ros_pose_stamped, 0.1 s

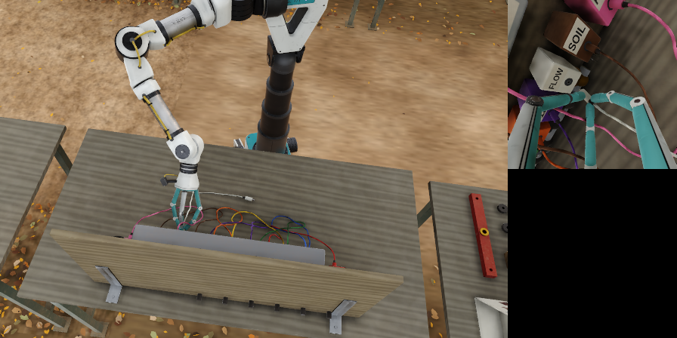R 588 -515 101, 66 -25 -71, -67 24 -70, 11, tips 0 -21 200, 7 -1 197, -8 0 197. Base. Camera 1186 -473 1426, -50 16 -85, 23 97 5
pose: {position: {x: 0.5876, y: -0.5150, z: 0.1013}, orientation: {x: -0.532, y: 0.756, z: -0.314, w: 0.216}}
gripper: {position: 0.0110}
thumb: {thumb_x: 0.0000, thumb_y: -0.0209, thumb_z: 0.2000}
index: {index_x: 0.0072, index_y: -0.0006, index_z: 0.1968}
middle: {middle_x: -0.0076, middle_y: -0.0002, middle_z: 0.1969}
base: {forward: 0.0000, left: 0.0000, turn_left: 0.000}

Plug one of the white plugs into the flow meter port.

pose: {position: {x: 0.6033, y: -0.5149, z: 0.1027}, orientation: {x: -0.531, y: 0.756, z: -0.315, w: 0.216}}
gripper: {position: 0.0162}
thumb: {thumb_x: 0.0000, thumb_y: -0.0206, thumb_z: 0.2000}
index: {index_x: -0.0107, index_y: -0.0030, index_z: 0.1897}
middle: {middle_x: 0.0113, middle_y: -0.0025, middle_z: 0.1898}
base: {forward: 0.0001, left: -0.0001, turn_left: 0.000}
